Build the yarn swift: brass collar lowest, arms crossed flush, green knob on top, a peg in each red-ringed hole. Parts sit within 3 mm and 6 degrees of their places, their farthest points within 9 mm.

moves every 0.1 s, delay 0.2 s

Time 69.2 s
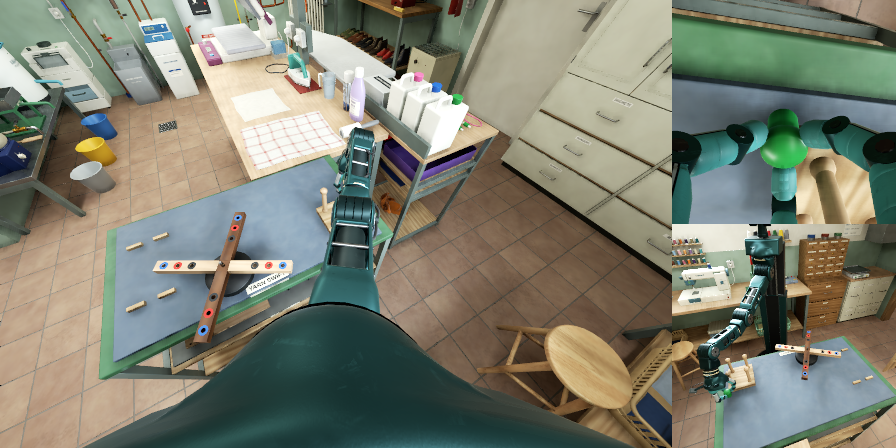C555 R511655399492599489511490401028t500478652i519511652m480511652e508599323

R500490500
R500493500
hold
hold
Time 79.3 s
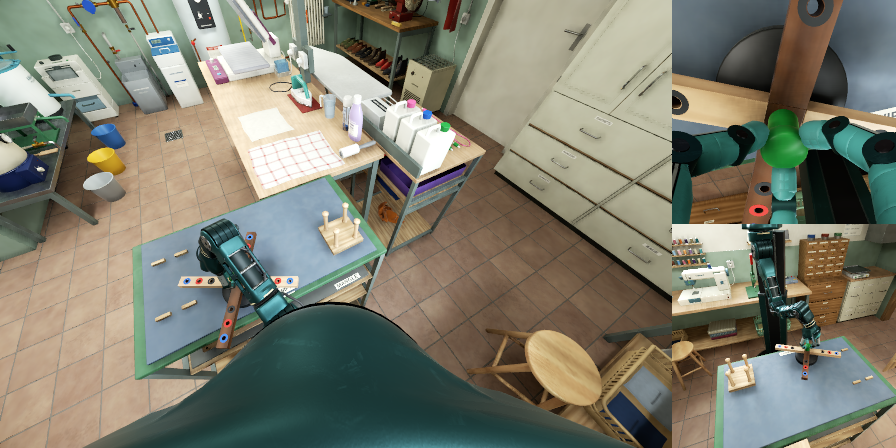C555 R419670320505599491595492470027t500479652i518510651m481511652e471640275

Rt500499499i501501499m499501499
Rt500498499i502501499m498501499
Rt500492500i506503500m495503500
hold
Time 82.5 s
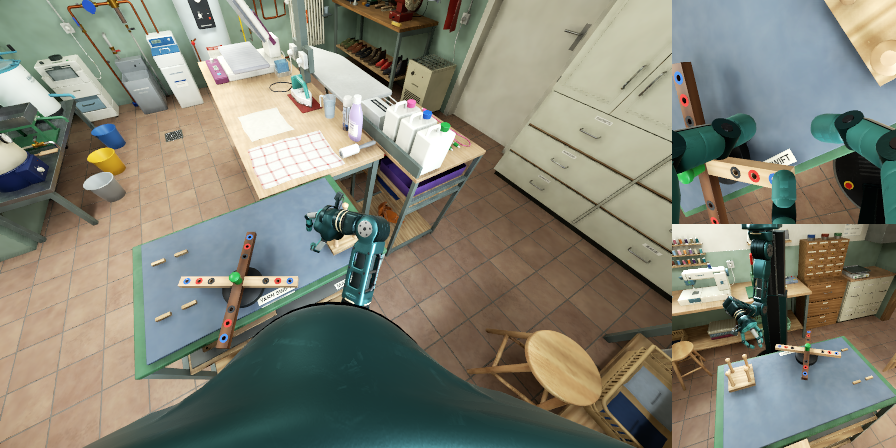C555 R492652348452584526558553438045t500469652i526515652m473515652e507646269

R538504516504508509500
R523508511502505506500
R509509506501503503500
hold
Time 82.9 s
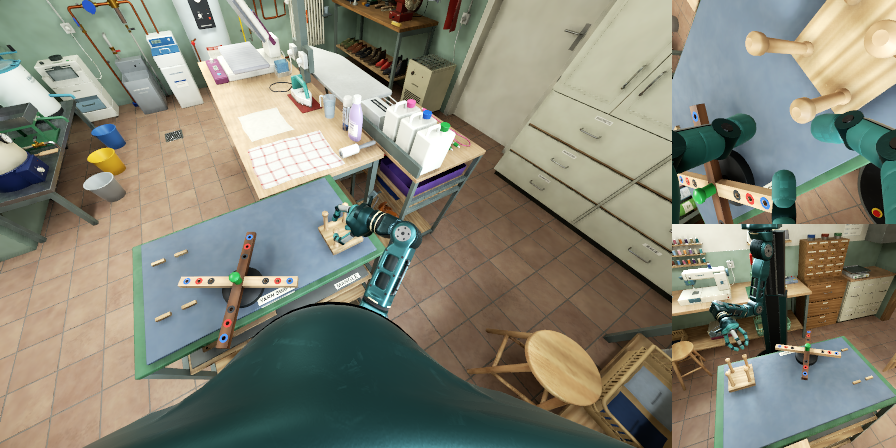C555 R506654354446577535545561436045t500469652i526515652m473515652e512644270

R499502500
hold
hold
hold
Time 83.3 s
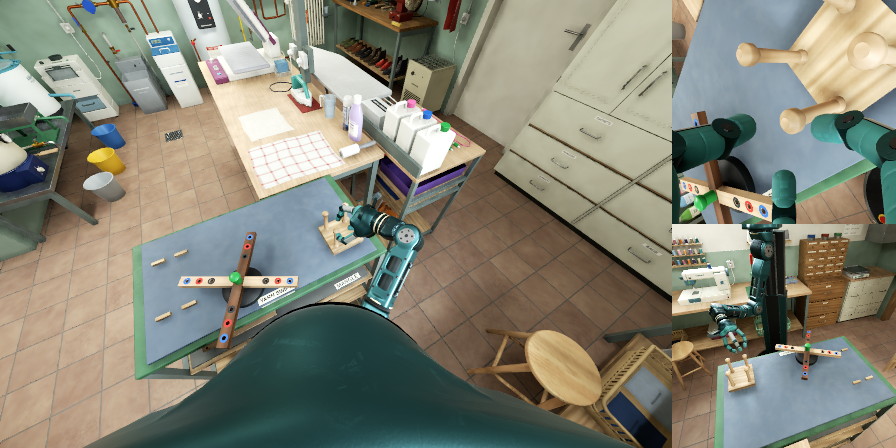C555 R506655355446576536545562435045t500469652i526515652m473515652e513645270

R500500500
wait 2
R497504501t500504500i496498500m504498500
R495510502
R491517504t500504500
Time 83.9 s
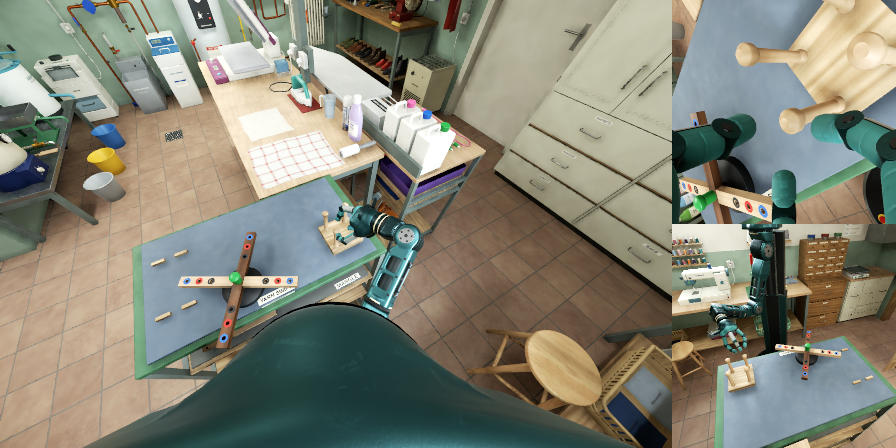C555 R506655355446576536545562435045t500469652i526515652m473515652e512645270

R489521506t500505499i493496498m507496498
R490519505t500501500i499500500m501500500
R493514504t500504499i494497498m506497498
R497507502501500500500t500499501i503502501m498501501
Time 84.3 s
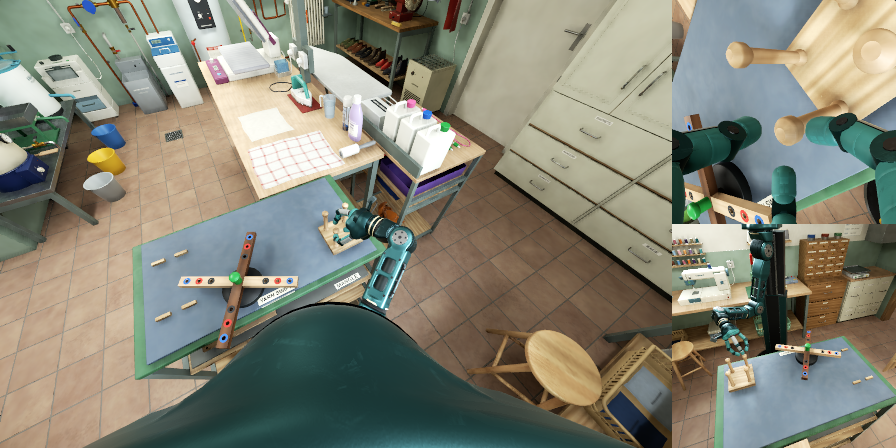C555 R502663357446576535545562435032t500475652i520512651m480512651e510645268

hold
hold
hold
R500500500t500503500i498499501m502499501
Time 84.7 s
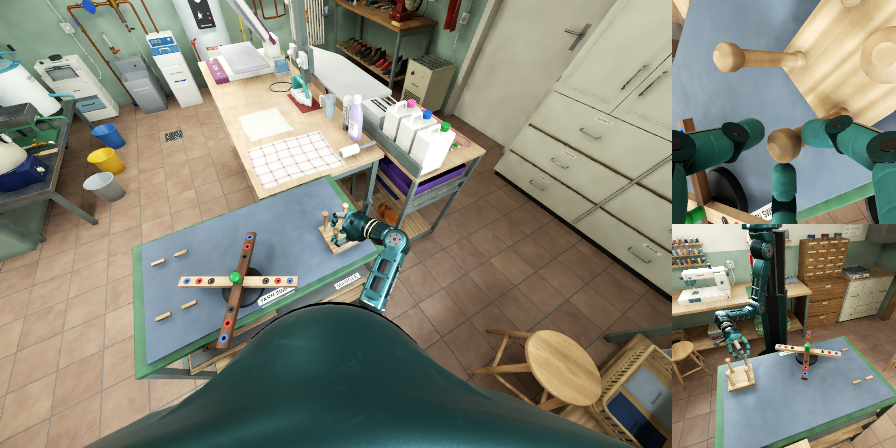C555 R501665357446576536545562436034t500475652i522513652m479512652e510646268

Rt500505500i496498500m504498500
Rt500505500
Rt500505500i495497500m505497500
Rt500505500i496497500m504498500
